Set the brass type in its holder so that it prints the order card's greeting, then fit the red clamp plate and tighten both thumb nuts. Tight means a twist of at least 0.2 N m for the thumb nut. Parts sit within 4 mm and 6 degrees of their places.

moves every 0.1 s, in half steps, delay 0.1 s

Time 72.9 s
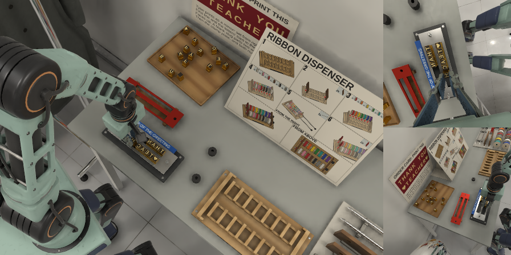C567 R463764357501600500438501421014e442617320

hold
R502504500500498500500
R502508498
R502510498
R502510498
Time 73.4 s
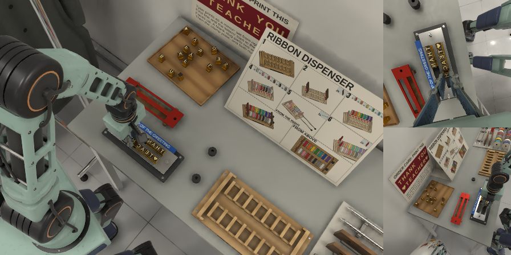C567 R463765357501600501439501421014e443617321

hold
R500502500
hold
hold
R500504498
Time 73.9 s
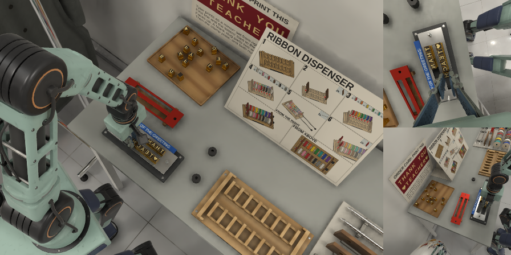C567 R463767357501600501439501421014e444618322

R502508498
R502506498500502500500
R502504500500502500510
R500502500500500500504
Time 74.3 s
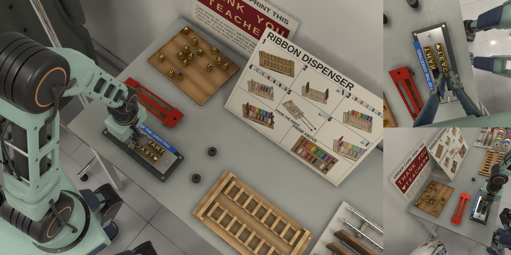C567 R464768357501600501439501421014e444619323

hold
R500498500
R500494500
R500480500
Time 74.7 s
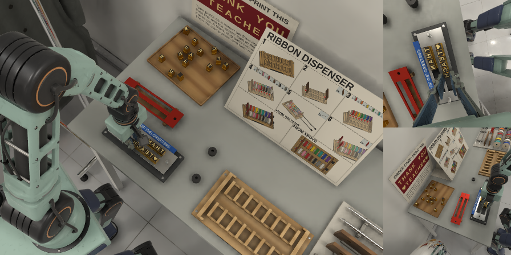C567 R464768357501600501439501421018e444619323

R504468503
R520466524500494500500
R540472549500488500504
R559484575500482500500e522516536
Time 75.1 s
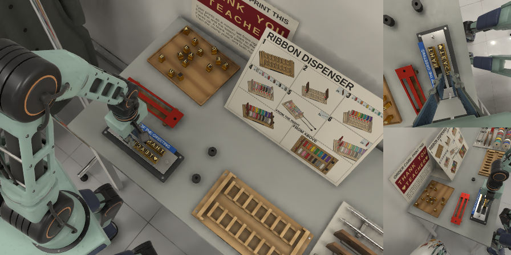C567 R466762359501600501440501420018e442617319

R574494591500478500500e536528555
R579500596500478500500
R581500597500478500500
R579498596502476498500
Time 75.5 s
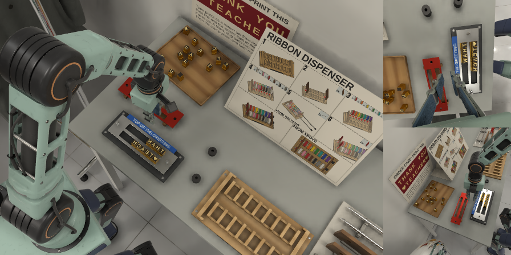C567 R481760377500600500453500412022e450622329

R577500598502476498500
R581500599502476498500
R581500599502478498500
R583498599502478498500
